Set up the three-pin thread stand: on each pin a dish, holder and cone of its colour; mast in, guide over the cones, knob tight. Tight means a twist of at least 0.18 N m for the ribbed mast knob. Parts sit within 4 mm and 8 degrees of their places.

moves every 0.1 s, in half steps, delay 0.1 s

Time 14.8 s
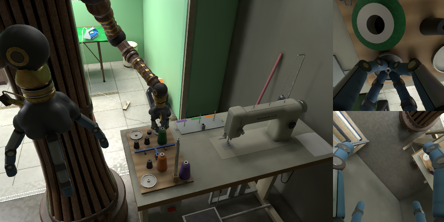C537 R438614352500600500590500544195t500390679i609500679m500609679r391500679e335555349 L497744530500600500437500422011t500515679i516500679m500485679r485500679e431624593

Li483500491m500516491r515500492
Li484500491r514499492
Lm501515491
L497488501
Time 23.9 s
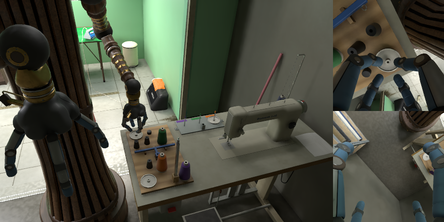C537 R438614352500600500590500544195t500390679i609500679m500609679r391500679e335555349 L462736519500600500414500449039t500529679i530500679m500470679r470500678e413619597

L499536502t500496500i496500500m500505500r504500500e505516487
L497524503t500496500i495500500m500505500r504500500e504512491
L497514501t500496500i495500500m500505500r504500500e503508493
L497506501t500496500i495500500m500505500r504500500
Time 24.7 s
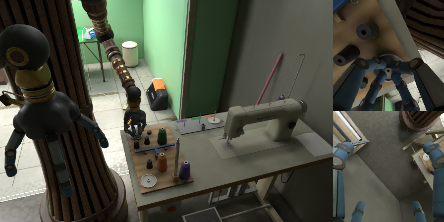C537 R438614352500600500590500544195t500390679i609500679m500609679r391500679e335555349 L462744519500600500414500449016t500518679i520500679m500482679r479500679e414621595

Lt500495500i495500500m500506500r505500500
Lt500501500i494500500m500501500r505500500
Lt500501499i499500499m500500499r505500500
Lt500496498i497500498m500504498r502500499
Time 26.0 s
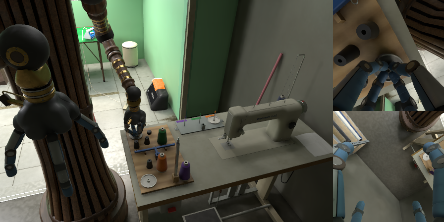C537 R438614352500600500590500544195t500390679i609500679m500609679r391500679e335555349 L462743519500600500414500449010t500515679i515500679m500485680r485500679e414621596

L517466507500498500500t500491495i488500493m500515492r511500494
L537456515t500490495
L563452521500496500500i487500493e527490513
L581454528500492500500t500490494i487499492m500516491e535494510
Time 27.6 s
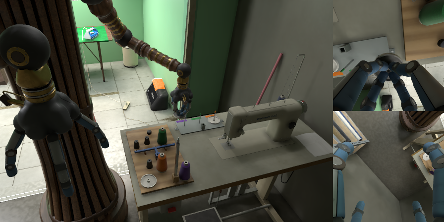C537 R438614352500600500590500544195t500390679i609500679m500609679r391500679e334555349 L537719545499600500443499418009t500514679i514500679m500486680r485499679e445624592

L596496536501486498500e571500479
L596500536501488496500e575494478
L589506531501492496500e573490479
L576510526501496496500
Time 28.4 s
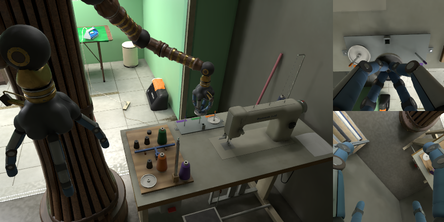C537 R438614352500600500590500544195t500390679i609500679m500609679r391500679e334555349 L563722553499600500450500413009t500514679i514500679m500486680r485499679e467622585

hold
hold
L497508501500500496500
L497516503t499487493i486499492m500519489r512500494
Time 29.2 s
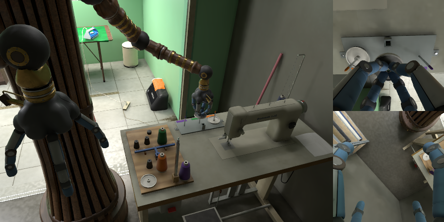C537 R438614352500600500590500544195t500390679i609500679m500609679r391500679e334555349 L563731553502600499451500413009t500514679i515500679m500486680r485499679e467625581

L497568501
L497562501
L497542501
L496522500
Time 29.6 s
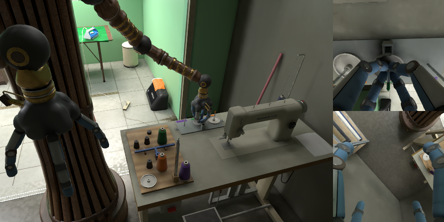C537 R438614352500600500590500544195t500390679i609500679m500609679r391500679e334555349 L563744553501600499451500413009t500514679i515500679m500486680r485499679e470628575

hold
hold
L497502501
Lt499487492r511501494
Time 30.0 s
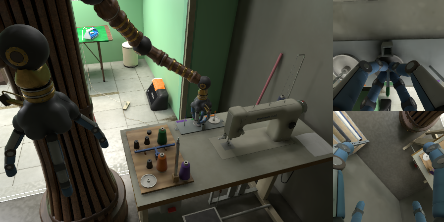C537 R438614352500600500590500544195t500390679i609500679m500609679r391500679e334555349 L563745553502600500451501413009t500514679i515500679m500486679r485499679e470628575

Lt499490494i489499494m500515491r508500495
Lt500497498i496500498m500505497r503500498
L497500501t500501500i501500500m500499500r499500500
L497498501t500501500i501500500m500499500r499500500
L497496501t500502500i502500500m500498500r498500500
L497484501t500502500i502500500m500498500r498500500
L497466501t500506500i505500500m500494500r495500500
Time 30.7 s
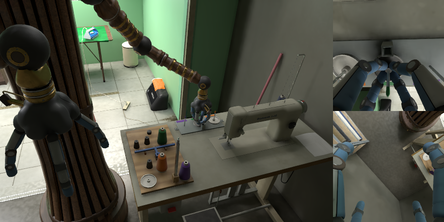C537 R438614352500600500590500544195t500390679i609500679m500609679r391500679e334555349 L562745553502600500451500413014t500517679i517500679m500483680r483499679e469628576

L496436500t500510500i510500500m500490500r490500500
L493414497t500514500i515500500m500486500r485501500
L486408486500502500500t500512500m500487500e486476535
L476412469500504500500m500492500e486480531
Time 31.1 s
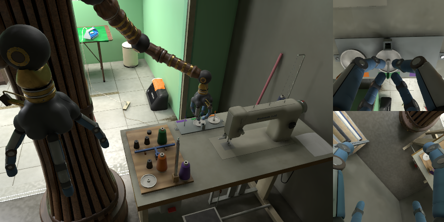C537 R438614352500600500590500544195t500390679i609500679m500609679r391500679e334555349 L562730553502600500451501413037t500529679i528500679m500472679r472500679e465624583

L459430445499506502500e482492519
L448450426499508502500e480504507
L442468413499512502500e484510498
L439478409499514502500e488512491
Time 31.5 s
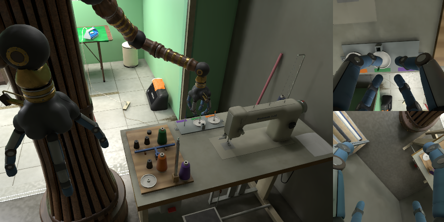C537 R438614352500600500590500544195t500390679i609500679m500609679r391500679e334555349 L552716537503600500445501417048t500534679i533500679m500467679r467500679e459624586

L437484408499516502500e494514487
L437486408499518502500e500514485
L440488407499520502500e505514483
L440488407499518502500e511514478
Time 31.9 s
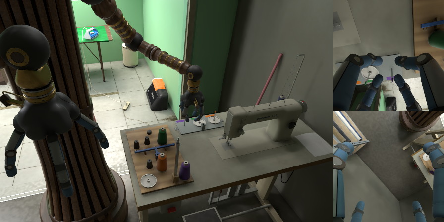C537 R438614352500600500590500544195t500390679i609500679m500609679r391500679e334555349 L540714519502600500436501424048t500534679i533500679m500467679r467500679e458627583

L440490407499518502500e512516475
L437490408499518502500e516516472
L439492409499518502500e517518468
L439492409500518500500e519520462
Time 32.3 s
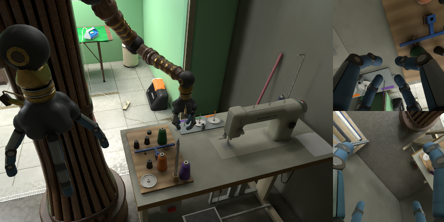C537 R438614352500600500590500544195t500390679i609500679m500609679r391500679e334555349 L527712499501600500426501433048t500534679i533500679m500467679r467500679e460631578

L439492409500518500500e523522459
L437494408499518502500e523522453
L437496408499518502500e523524447
L439498409500518500500e520526443
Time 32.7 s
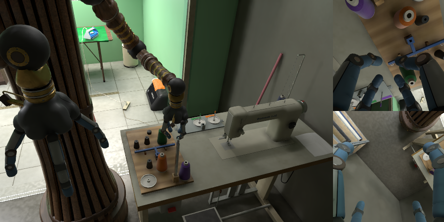C537 R438614352500600500590500544195t500390679i609500679m500609679r391500679e334555349 L515711479501600500417501444048t500534679i533500679m500467679r467500679e464635569

L437500408500518500500e518528438
L437502408500518500500e516528433
L438506411500516500500e511528429
L438514413500514500500e503530426
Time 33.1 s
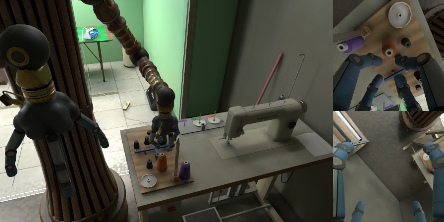C537 R438614352500600500590500544195t500390679i609500679m500609679r391500679e334555349 L502711458501600500410501456048t500534679i533500679m500467679r467500679e467641556

L440524414497512501500e495532425
L442536419497510501500e488532427
L452552436498508499500e482526437
L462562455e481518451
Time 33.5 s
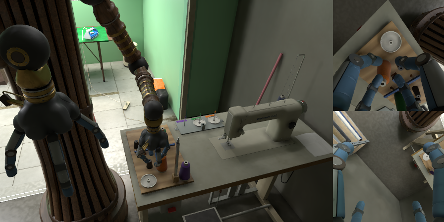C537 R438614352500600500590500544195t500390679i609500679m500609679r391500679e334555349 L488720439500600500407500464048t500534679i533500679m500467679r467500679e465647541

L479554477498502499500e488512470
L491536494
L497516501
hold
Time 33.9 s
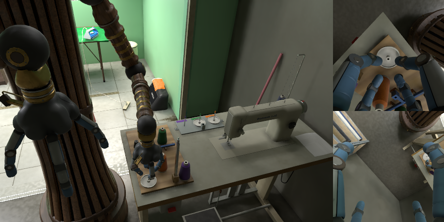C537 R438614352500600500590500544195t500390679i609500679m500609679r391500679e334555349 L486729435500600500406500465048t500534679i533500679m500467679r467500679e463649537

hold
hold
hold
hold
hold
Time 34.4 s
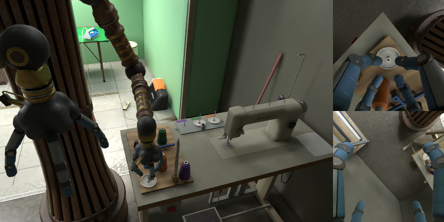C537 R438614352500600500590500544195t500390679i609500679m500609679r391500679e334555349 L486729435500600499406500465048t500534679i533500679m500467679r467500679e463649538

hold
L497508501t500494500i494500500m500506500r505500500
L499522502
L499542502502500501500t500494500i494500500m500506500r505500500
L499554502t500494499i493500499m500506499r505500499e495506481
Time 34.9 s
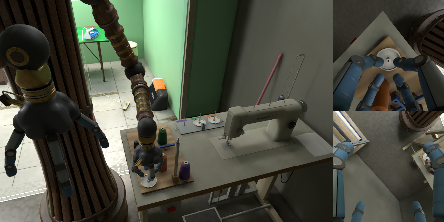C537 R438614352500600500590500544195t500390679i609500679m500609679r391500679e334555349 L486734435500600500406500465037t500528679i528500679m500472679r471500679e462649536

L497548501t500494500i494500500m500506500r505500500e498504484
L497534501t500494500i494500500m500506500r505500500e496502488
L497522501t500495500i494500500m500505500r504500500
L497514503t500494500i494500500m500506500r505500500
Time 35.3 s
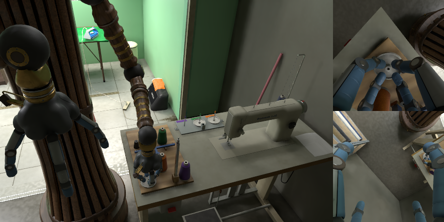C537 R438614352500600500590500544195t500390679i609500679m500609679r391500679e334555349 L486743435500600501406500465021t500520679i520500679m500479679r477500679e462650534

L497506503t500494500i494500500m500506500r505500500
Lt500494500i494500500m500506500r505500500
Lt500494499i494500499m500507499r505500499
Lt500499499i498499499m501501499r505500500
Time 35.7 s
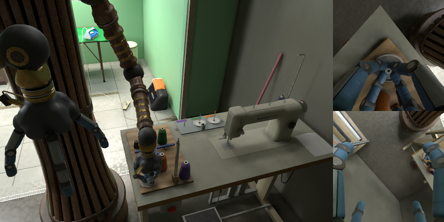C537 R438614352500600500590500544195t500390679i609500679m500609679r391500679e334555349 L486744435500600500406500465012t500515680i515501680m499483680r482500679e462650534

Lr503500500
Lt500494497i492499496m501509496r505500497
Lt500489496i486500493m500515493r510500494
Lt500489495i484500492m500517492r512500493
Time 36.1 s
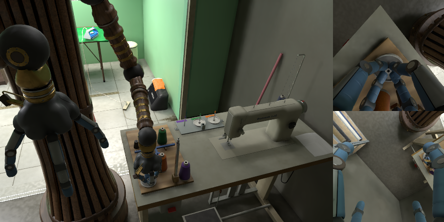C537 R438614352500600500590500544195t500390679i609500679m500609679r391500679e334555349 L486744435500600500406500465010t500514680i514501679m500484680r483500679e462650534

Lm500516491r512500493
Lt500490494
L497498501t500489494i485499492m500516491r513500492
L497488501i485499491
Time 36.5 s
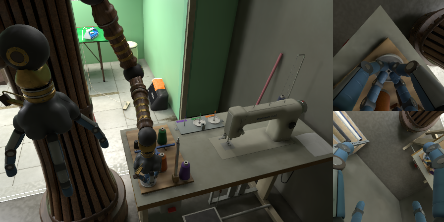C537 R438614352500600500590500544195t500390679i609500679m500609679r391500679e334555349 L486744435500600500406500465010t500514679i514501680m500484680r484500678e462650534

L499474502m500517491
L501448503i484499491
L499424508m500517490r514500492e513494511
L503406519t500489494e520488521
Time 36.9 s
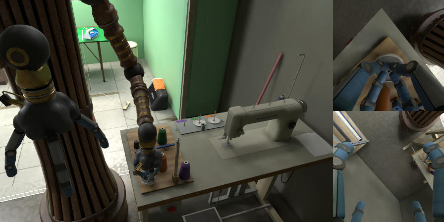C537 R438614352500600500590500544195t500390679i609500679m500609679r391500679e334555349 L486733436500600500406500465010t500514679i514501679m500484680r484500678e463649537

L509400532e521486530
L516406552e522480543
L524420570e520474557
L534442587e518466569
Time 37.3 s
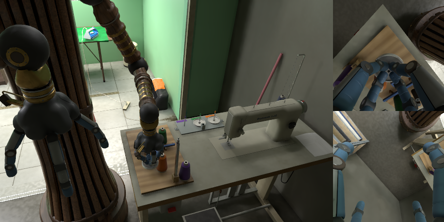C537 R438614352500600500590500544195t500390679i609500679m500609679r391500679e334555349 L490714446500600500406500465010t500514679i514501679m500484680r484500678e467644549

L541462598e513462576
L546480602e508458578
L546494602e502458576
L548502601e498458570
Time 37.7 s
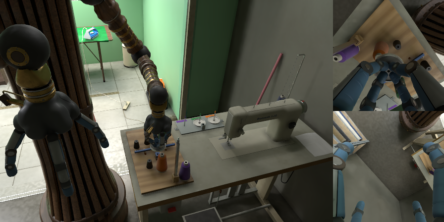C537 R438614352500600500590500544195t500390679i609500679m500609679r391500679e334555349 L499709467500600500406500465010t500514679i514501679m500484680r484500678e469634568

L548506601i484498490m499517490e493458566
L549510599e491458561
L549512599e489460554
L550514597e489462549
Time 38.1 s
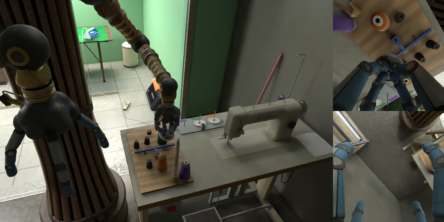C537 R438614352500600500590500544195t500390679i609500679m500609679r391500679e334555349 L512711492500600500406500465010t500514679i514501679m500484680r484500678e466625582

L552514598e491464544
L550514597e491466539
L550514597e474486526
L549514599e462502515
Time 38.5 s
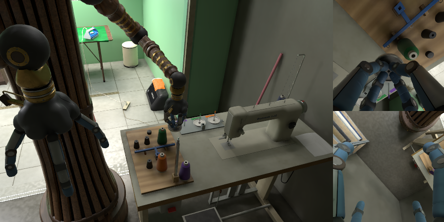C537 R438614352500600500590500544195t500390679i609500679m500609679r391500679e334555349 L522715510500600500406500465010t500514679i514501679m499484680r484500678e461618591

L547514598
L546514600i485498491e477498510
L545514599503500499500e475506503
L537516592
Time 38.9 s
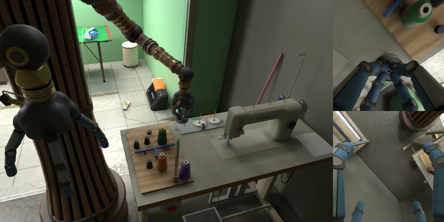C537 R438614352500600500590500544195t500390679i609500679m500609679r391500679e334555349 L533718532499600500406499465010t500514679i514501679m499484680r484500678e455618594

L527514584
L516512558
L505510530
L498506510
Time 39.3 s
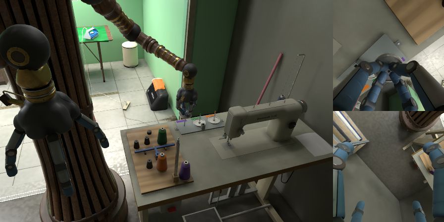C537 R438614352500600500590500544195t500390679i609500679m500609679r391500679e334555349 L537722545499600500406500465010t500514679i514501679m499484680r484500678e453616596

hold
hold
L497498501
L497500501
L499508502498500499500
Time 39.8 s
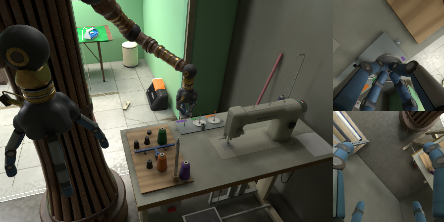C537 R438614352500600500590500544195t500390679i609500679m500609679r391500679e334555349 L537722545500600501406500465010t500514679i514501679m499484680r484500678e453616596

L497516501496500499500
L497522501
L497530501
L497548501
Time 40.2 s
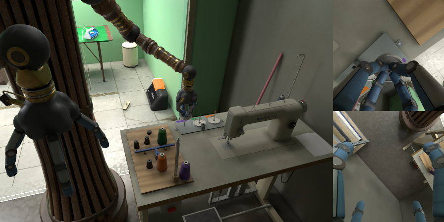C537 R438614352500600500590500544195t500390679i609500679m500609679r391500679e334555349 L537726545500600499406500465010t500514679i514501679m500484680r484500678e453619594

L497564501
L497568501501500498500e510524474
L497562501e512520475
L497542501
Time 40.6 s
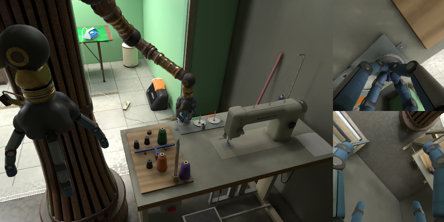C537 R438614352500600500590500544195t500390679i609500679m500609679r391500679e334555349 L538740545500600499406500465010t500514679i514501679m499484680r484500678e455624589

L497522501
hold
Li485497492m498517491r514499492
L497502501
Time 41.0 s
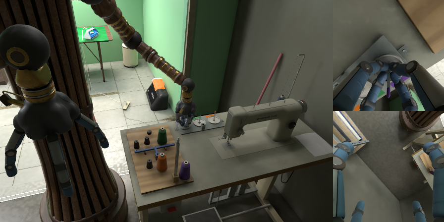C537 R438614352500600500590500544195t500390679i609500679m500609679r391500679e334555349 L537745545501600500406501465010t500514679i514501679m500484679r484500678e455625587

hold
Lt500491495i489498494m499513493r511500494
L497500501t500497499i496499498m500505498r504500498
Lt500501500i501500500m500499500r499500500
L497498501t500501500i501500500m500499500r499500500
L498494499t500502500i502500500m500498500r498500500
L498482499t500502499i502500499m500498499r498500499
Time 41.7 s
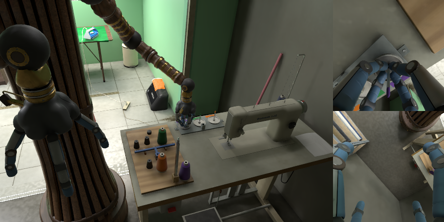C537 R438614352500600500590500544195t500390679i609500679m500609679r391500679e334555349 L537745545501600500406501465014t500516680i516501680m500482680r482500679e455625587

L497464501t500506499i506500499m500495499r495500499
L496436499t500511499i511500499m500490499r489500500
L492414493500502500500t500515500i515499500m500486500r484500501
L473408481500510500500t500516500i517499500m500484500r482500501e492464538
